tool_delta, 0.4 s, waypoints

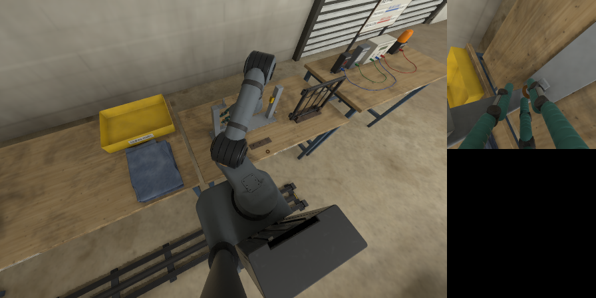R 2 754 657, -50 78 37, 82 31 48, 32. Base. Camera 929, 0 87 49, 100 0 0

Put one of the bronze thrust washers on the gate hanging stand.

R494504519496493500497 B500500500
